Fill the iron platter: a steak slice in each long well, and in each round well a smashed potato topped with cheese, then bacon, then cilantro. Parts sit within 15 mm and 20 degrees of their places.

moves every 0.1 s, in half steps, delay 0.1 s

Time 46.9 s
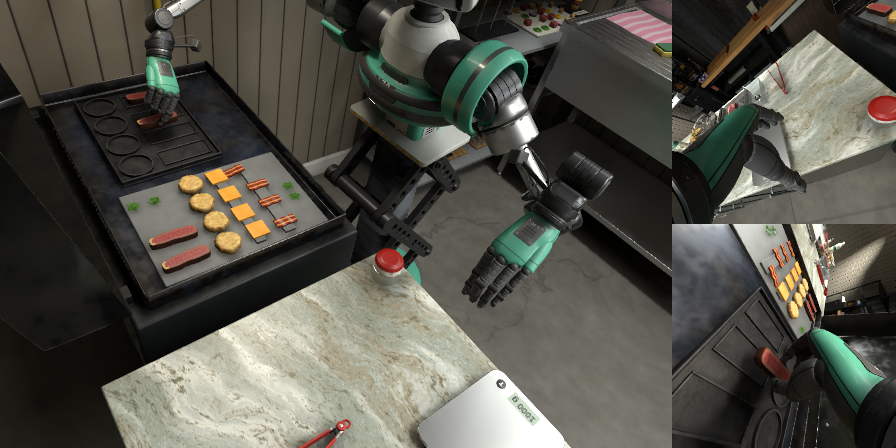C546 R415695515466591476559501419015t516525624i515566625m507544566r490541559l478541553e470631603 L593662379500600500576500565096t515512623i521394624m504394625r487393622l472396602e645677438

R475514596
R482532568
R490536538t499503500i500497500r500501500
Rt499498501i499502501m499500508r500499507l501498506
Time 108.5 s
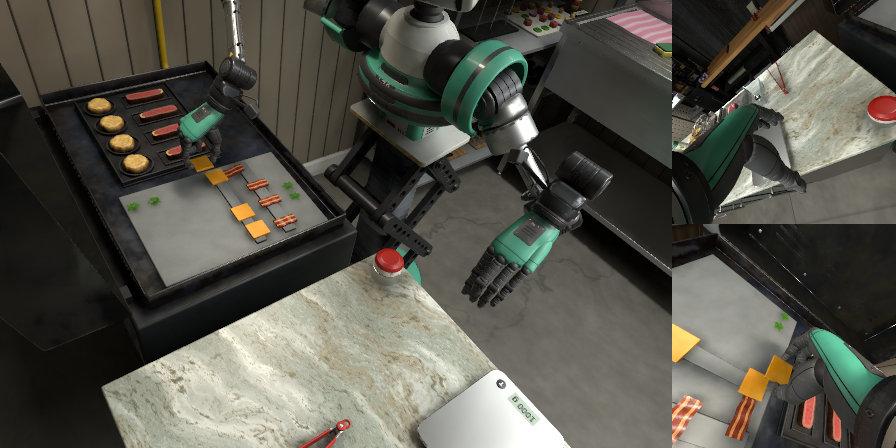C546 R444695476500600500418500443024t515518624i515572625m506543569r490541561l479540556e460620573 L593662379500600499576500565096t515512623i521394624m504394625r487393622l472396602e645677437

R402498571
R404498572501498503500e512524564
R403502573e510530559
R403500573e513524549
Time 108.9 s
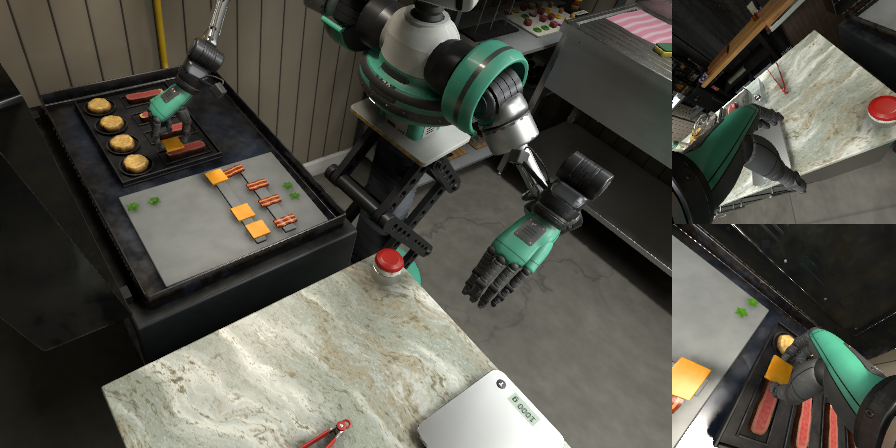C546 R425695490499600500418500442024t515518624i515572625m506543569r490541561l479540556e462624586 L593662379500600500576500565096t515512623i521394624m504394625r487393622l472396602e645677438

R403498573e512514539
R404498572e508508526
R403500573e506508517
R401498572e502506508
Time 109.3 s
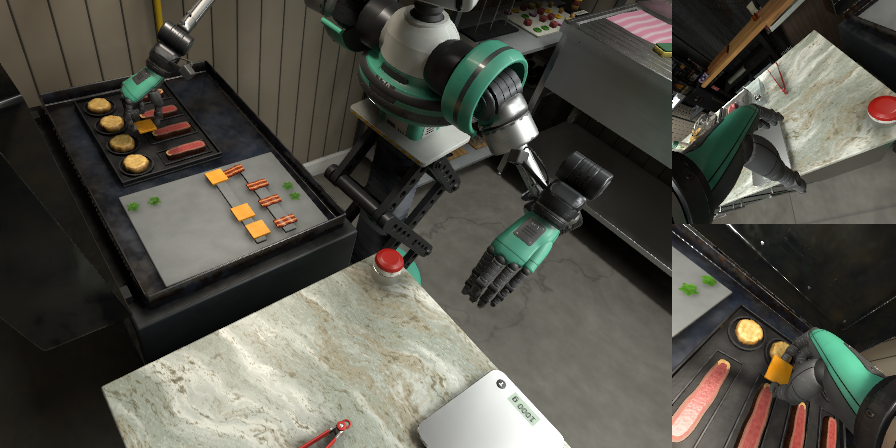C546 R405695505499600501418500442024t515518624i515572625m506543569r490541561l479540556e464626592 L593662379500600499576500565096t515512623i521394624m504394625r487393622l472396602e645677438

R403500573e501508503
R404498572e497508494
R404500572e495510485
R412502565e489512475
